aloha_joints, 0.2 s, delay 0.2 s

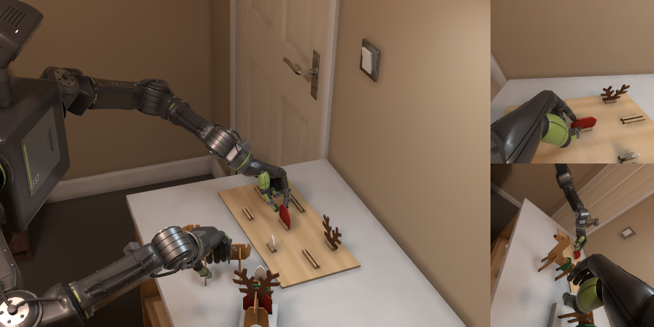R joints 62 47 -58 97 103 -58 -56, 505 -111 937, 24 24 -94, 0 97 25, 22, tips 15 28 124, 21 65 125, 4 65 125, -12 66 122, -28 68 109. L joints 52 53 -64 98 29 -53 108, 607 248 856, 38 -48 -79, -77 -64 2, 4, tips 15 -33 124, 15 -61 126, 6 -44 74, -10 -40 65, -22 -39 59. Torso joints 382. Base. Camera 793 -1266 1947, -15 83 -53, 98 19 1
[0.911, 0.922, -1.113, 1.717, 0.499, -0.919, 1.886, 0.04, 0.015, -0.033, 0.124, 0.015, -0.061, 0.126, 0.006, -0.044, 0.074, -0.010, -0.040, 0.065, -0.022, -0.039, 0.059, 1.081, 0.826, -1.013, 1.697, 1.805, -1.019, -0.984, 0.23, 0.015, 0.028, 0.124, 0.021, 0.065, 0.125, 0.004, 0.065, 0.125, -0.012, 0.066, 0.122, -0.028, 0.068, 0.109, 0.382, 0.000, 0.000, 0.000]

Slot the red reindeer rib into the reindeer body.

[0.912, 0.922, -1.113, 1.717, 0.499, -0.919, 1.886, 0.00, 0.015, -0.040, 0.124, 0.016, -0.051, 0.126, 0.006, -0.044, 0.074, -0.010, -0.040, 0.066, -0.021, -0.039, 0.059, 1.081, 0.826, -1.013, 1.697, 1.804, -1.019, -0.984, 0.23, 0.016, 0.029, 0.124, 0.021, 0.065, 0.125, 0.004, 0.065, 0.125, -0.012, 0.066, 0.122, -0.028, 0.068, 0.109, 0.382, 0.000, 0.000, 0.000]
